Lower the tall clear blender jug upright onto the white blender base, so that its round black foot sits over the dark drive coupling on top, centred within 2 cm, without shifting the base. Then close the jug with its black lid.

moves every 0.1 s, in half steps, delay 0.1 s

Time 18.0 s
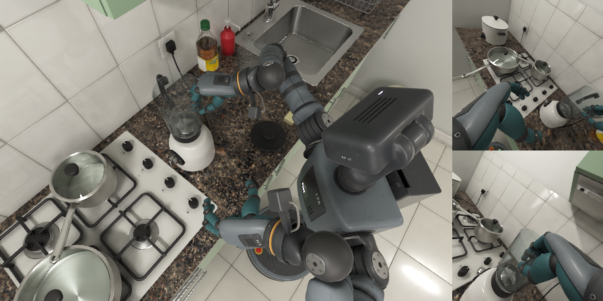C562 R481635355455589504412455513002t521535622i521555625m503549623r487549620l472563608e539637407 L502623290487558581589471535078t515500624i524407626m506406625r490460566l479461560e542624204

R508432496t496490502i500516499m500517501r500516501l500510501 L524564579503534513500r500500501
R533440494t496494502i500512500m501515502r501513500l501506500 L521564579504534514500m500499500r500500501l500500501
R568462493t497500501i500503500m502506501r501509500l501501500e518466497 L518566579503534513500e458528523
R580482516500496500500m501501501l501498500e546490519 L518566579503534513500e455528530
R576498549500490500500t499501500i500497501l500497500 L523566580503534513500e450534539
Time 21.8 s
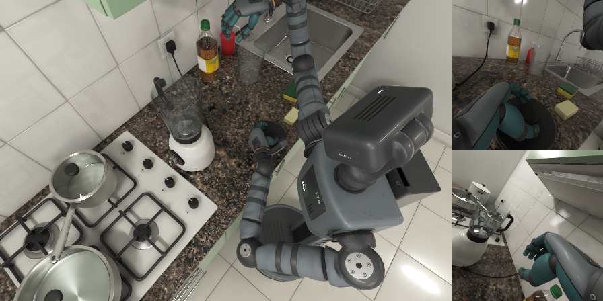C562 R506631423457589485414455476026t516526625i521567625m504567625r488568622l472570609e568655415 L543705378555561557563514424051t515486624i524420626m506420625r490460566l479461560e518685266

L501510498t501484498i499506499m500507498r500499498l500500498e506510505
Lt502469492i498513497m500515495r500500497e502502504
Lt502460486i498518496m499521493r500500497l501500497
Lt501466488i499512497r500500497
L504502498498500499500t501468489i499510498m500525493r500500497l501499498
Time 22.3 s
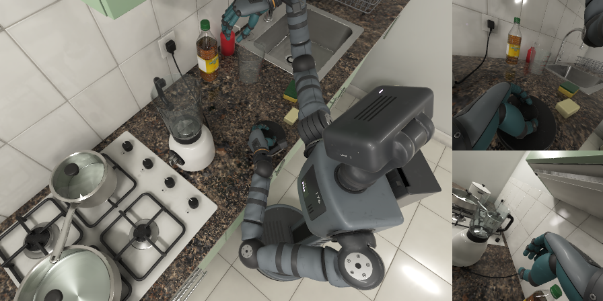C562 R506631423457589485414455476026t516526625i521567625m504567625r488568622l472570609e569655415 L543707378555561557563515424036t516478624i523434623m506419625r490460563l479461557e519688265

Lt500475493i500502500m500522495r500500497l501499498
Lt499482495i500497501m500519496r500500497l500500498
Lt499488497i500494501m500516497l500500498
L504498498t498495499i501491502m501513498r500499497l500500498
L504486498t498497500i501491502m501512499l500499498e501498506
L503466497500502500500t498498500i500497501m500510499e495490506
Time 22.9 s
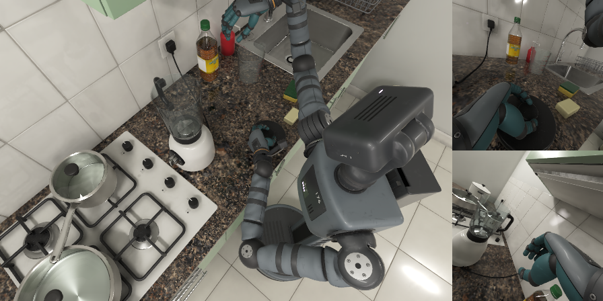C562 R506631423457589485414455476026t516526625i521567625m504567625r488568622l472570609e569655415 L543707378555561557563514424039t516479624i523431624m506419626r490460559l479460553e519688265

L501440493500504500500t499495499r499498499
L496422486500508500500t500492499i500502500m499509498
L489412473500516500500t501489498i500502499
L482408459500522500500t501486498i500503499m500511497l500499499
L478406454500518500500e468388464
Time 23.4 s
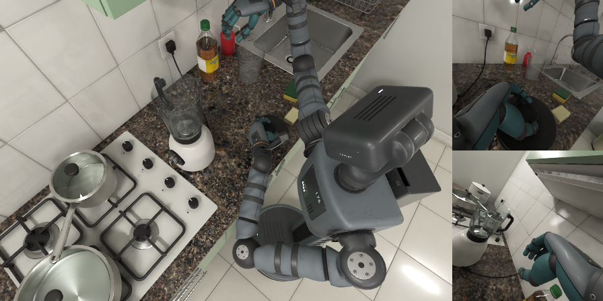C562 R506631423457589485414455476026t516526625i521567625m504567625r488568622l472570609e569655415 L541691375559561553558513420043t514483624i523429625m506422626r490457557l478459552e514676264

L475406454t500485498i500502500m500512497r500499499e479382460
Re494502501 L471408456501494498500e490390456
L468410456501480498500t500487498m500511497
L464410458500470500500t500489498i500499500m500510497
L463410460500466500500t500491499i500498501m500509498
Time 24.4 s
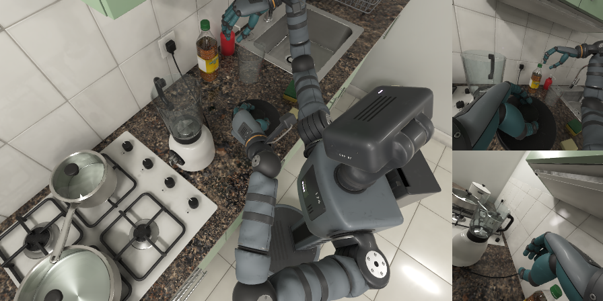C562 R506631423457589485414455476026t516526625i521567625m504567625r488568622l472570609e568655415 L521641353538561569582514444043t515483624i523429625m506422626r490458556l478458551e515629240

L462412464500464500500t500491499i500500499m500509498
L453418475500468500500t500489498i500502499
L439428489500474500500t500488498m500510497r500499499l500499499
L426450509500486500500t500485498i500503500m500512497
L416472527t500484498
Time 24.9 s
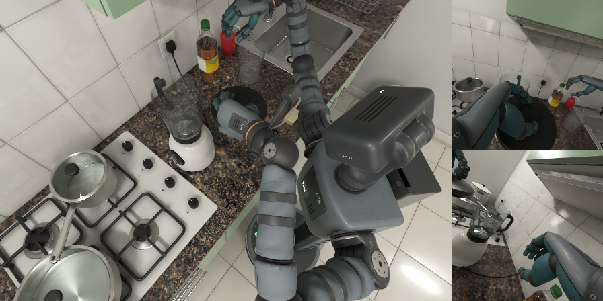C562 R506631422457589485414455476026t516526625i521567625m504567625r488568622l472570609e568655415 L506618346515562577595513471042t515482624i523429624m506422626r490457557l478459552e522616238

L414490533
L418496531502498501500t500487498m500511497
L422498529t500491498i500498500m500510497e487512557
L425500529t499494499i500497500m500509498e494506562
L428500529t499495499i500496500m500508498l500500501e501502568
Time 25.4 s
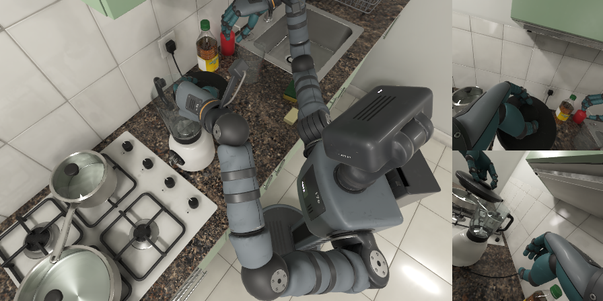C562 R506631423458589485414455476026t516526625i521567625m504567625r488568622l472570609e568655415 L483614355513562578595513473040t515482625i523431625m506422626r490457556l478458551e518619252

L432500527t500492499i500498500m500508498r500501501l500501501e506500572
L447498521t500487498i500502500m500510497e508498566
L464498512t501482497i500505500m500513497e510500552
L485498503t501481496i500505499r500499499l501499499e506502531
Lt501482497e503502515
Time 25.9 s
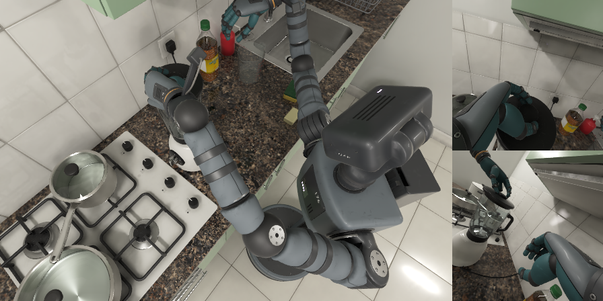C562 R506631423457589485414455476026t516526625i521567625m504567625r488568622l472570609e568655415 L466615362513561578595513473041t515482624i523431625m506423626r490458557l478459552e519619268

L504498495t500487498i500499500m500512497
Lt499490499i500497501m500511498
Lt499492499i500497501m500510498
Lt499493499i500497501m500509498
Lt499494499i500497500m500508498l500501501
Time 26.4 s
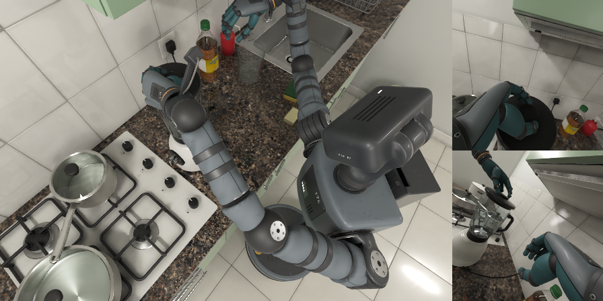C562 R506631423457589485414455476026t516526625i521567625m504567625r488568622l472570609e568655415 L465614362513561578596514474041t515482625i523431625m506422626r490457556l479458551e519619269

Lt499495499r500501501l500501502
L507500495r500501502
Lt500490499i500501500m500509498
Lt501483497i500504499m500511497
Lt501478496i499507499m500514496r500500499l500500499
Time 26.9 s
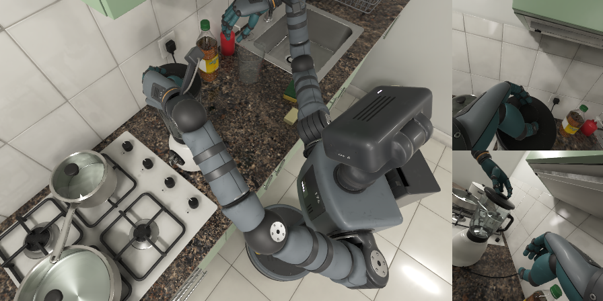C562 R506631423457589485414455476026t516526625i521567625m504567625r488568622l472570609e568655415 L466615362513561578596514474043t515484624i523428625m506423626r490458558l478459553e519619268

Lt501480496i500505499
Lt501483497i500501500m500513497r499499498l500499499
L505502497t500488498i500498501m500512497
L507506498t499490499i500496501m500511498l500499499
L507508498501500498500t499492499i500496501m500510498e500498503
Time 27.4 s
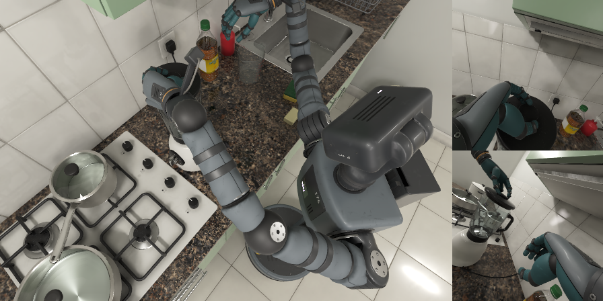C562 R506631423457589485414455476026t516526625i521567625m504567625r488568622l472570609e568655415 L466615362513561578596514474039t516482624i523433624m506422626r490457556l478458552e519619268

L507510498t499494499i500497500m500509498l501500500e502494501
L507508498t499494499i500497500m500508498r500501501l501501501
L504510498t499495499m500507498r500501502l501501502
L503510497501500498500t500491499i501500500m500509498
L503510497t501485498i500503500m500511498
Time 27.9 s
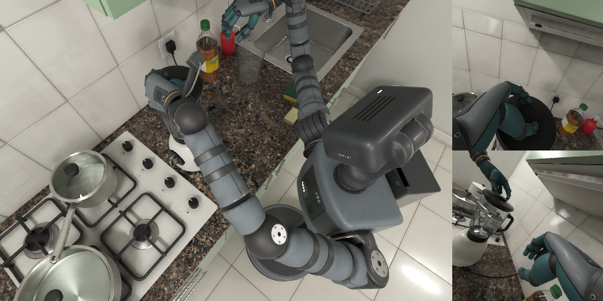C562 R506631423457589485414455476026t516526625i521567625m504567625r488568622l472570609e568655415 L466617363513561578596513474043t515484624i523428625m506423626r490458557l478459552e519618266

L504510495t501479496i500507499m500513496r500500499l500500499
L505510497i499505499m500514496r500499498
L505508497t500484497m500513496
L505508497t500489498i500498500m500512497l500499499
L503508497t499492499i501496501m500510498
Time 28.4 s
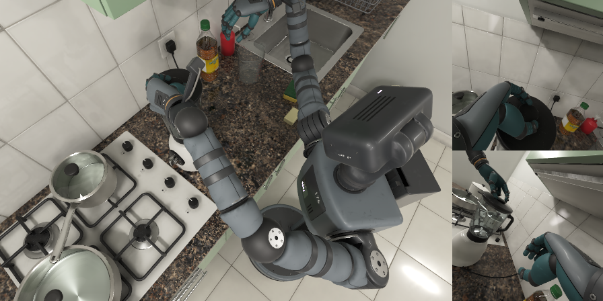C562 R506631423457589485414455476026t516526625i521567625m504567625r488568622l472570609e568655415 L466620363514560578596512474039t515481624i523434624m506422626r490457557l478459552e518619265

Lt499493499i501496501
Lt499492499
Lt499491499
Lt499490499m499511498
L504508498t499489499i500501500
L504512498
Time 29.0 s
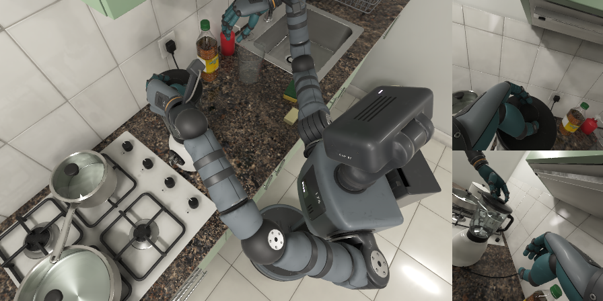C562 R506631423457589485414455476026t516526625i521567625m504567625r488568622l472570609e568655415 L466621362513560579596513474042t516483625i524430625m506423626r490457556l478458551e518620265

L504518498m500510498
L503524500t498491499
L503526500t496492499i500499500m499510498
L503530503t495494499i499498500m499509498l501501501
R501500498 L503532503t497494499m499508498r500501501
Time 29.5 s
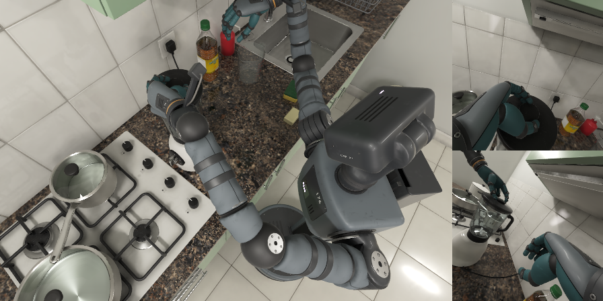C562 R506631422457589485414455476026t516526625i521567625m504567625r488568622l472570609e568655415 L466621362513559580596514474041t518481625i524430625m507421626r490457556l478458551e517620263

L503532503t497493499i499499500m499509498r500501502l501501502
L500534503t497491498i499501500m499511498r500500501l500500501
L500534503494500495500t497488498i499503500m499513498r500499499
Lt497487498l500499499
L500536503
Lt497488498r500500499
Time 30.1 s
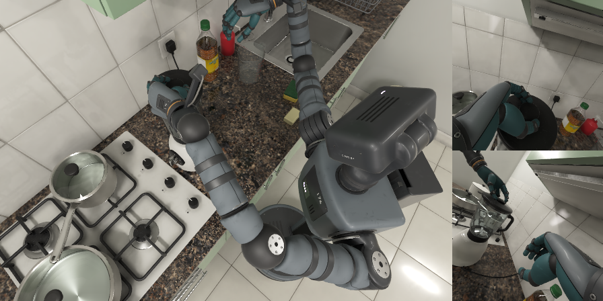C562 R507631423457589485414455476026t516526625i521567625m504567625r488568622l472570609e568655415 L466622362513559580595515474041t519480624i525429625m508421626r490457557l479459552e517621263

Lt496490498m498512497
Lt496491499i498502500m498511498
Lt496492499i498501500
hold
L502534504t498496499i499501500m499505499
L502530504t500500499i501500500m500501500
L501526506t500501500i500499500m500499500
L501520506t500501500i500498500m500498500
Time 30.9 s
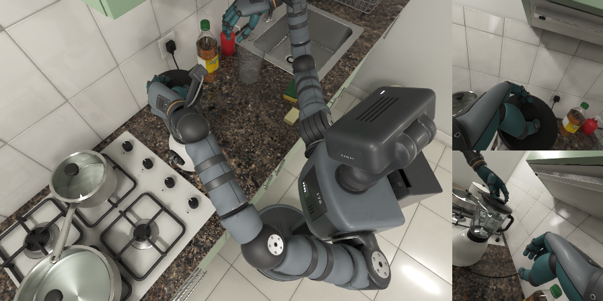C562 R507631422457589485414455476026t516526625i521567625m504567625r488568622l472570609e568655415 L466622362513559579595515474042t520482624i526429625m508420626r490457556l479458551e517621263

L502514504t499502500i499497500m499497500
L502510504t499503500i500496500m499496500
L502504501t497509500i499487500m498490500r500500503l500502503
L501496498t495514500i499482500m498486500r500501504l500502506
L504484488t493515500i499487500m497487500r500501503l500502507
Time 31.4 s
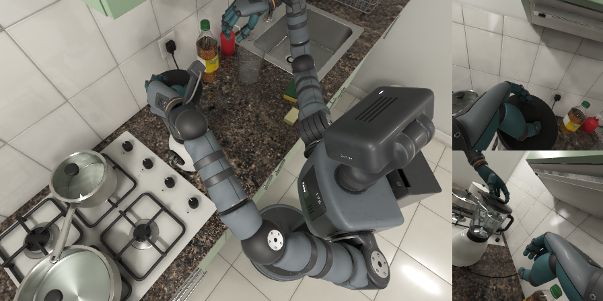C562 R506631423458589485414455476026t516526625i521567625m504567625r488568622l472570609e568655415 L466622362513561578596513474056t520487624i525419625m508413625r490458558l479460553e518621265

L511468470t493512499i499496500m499497500r500502504
L521464442t497503500i500501500m500504500r500502504l500500503e509476451
L532478416t500497500i500502500m501506500
L538490399t502495501m500504500r500500502
L540494396m500502500r500500502
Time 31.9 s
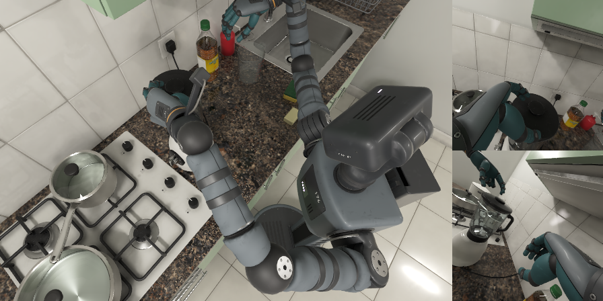C562 R506631422457589485414455476026t516526625i521567625m504567625r488568622l472570609e568655415 L470616348514561578596512474072t514498624i524411625m507410625r490460564l478461559e519616253

L538496402t501498500e523502408
L536496411e527504419
L531496427
L523496446
L512500469
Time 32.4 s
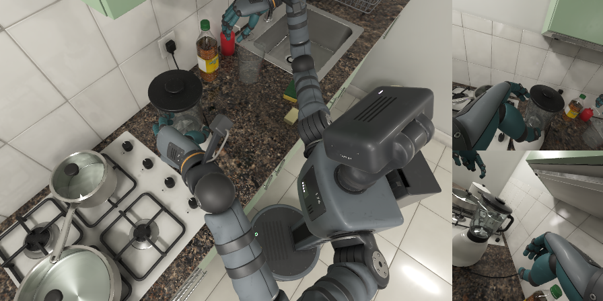C562 R506631422457589485414455476026t516526625i521567625m504567625r488568622l472570609e568655415 L479614325514560579596512474068t515495624i524412625m506411625r490460566l478461559e526617228

L506500487
hold
hold
hold
L504500498
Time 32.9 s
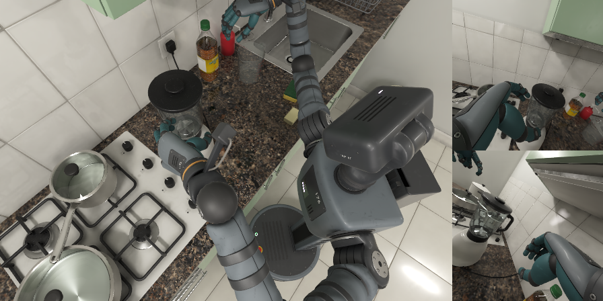C562 R506631423458589485414455476026t516526625i521567625m504567625r488568622l472570609e568655415 L479615322514561578596512474068t515495624i524412625m506411625r490460566l478461559e527618225

hold
hold
hold
hold
hold
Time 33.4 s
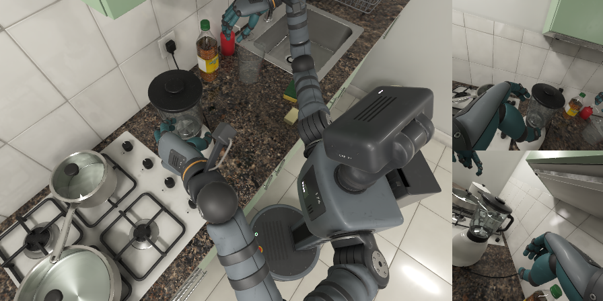C562 R506631423457589485414455476026t516526625i521567625m504567625r488568622l472570609e568655415 L480615323514561578596512473068t515495624i524412625m506411625r490460566l478461559e527618225

done
